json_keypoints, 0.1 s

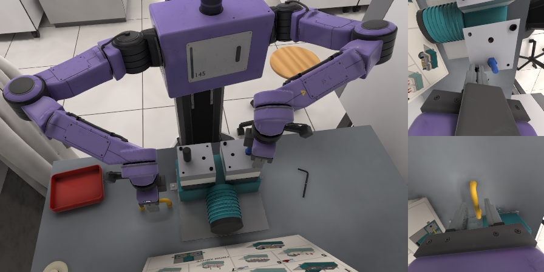R 427 -291 60, 0 0 -100, -99 17 0, 39. L 452 0 168, 0 0 -100, -88 48 0, 8. Base. Camera 770 -243 807, -56 17 -81, 30 95 -1
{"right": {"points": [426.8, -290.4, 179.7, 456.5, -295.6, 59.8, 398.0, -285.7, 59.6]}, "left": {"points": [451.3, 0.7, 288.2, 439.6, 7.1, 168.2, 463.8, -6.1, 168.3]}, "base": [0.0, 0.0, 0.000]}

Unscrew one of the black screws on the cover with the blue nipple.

{"right": {"points": [427.0, -290.7, 179.5, 456.7, -295.8, 59.6, 398.2, -285.9, 59.4]}, "left": {"points": [451.5, 0.2, 288.0, 442.1, -1.6, 168.0, 461.7, 2.1, 168.1]}}
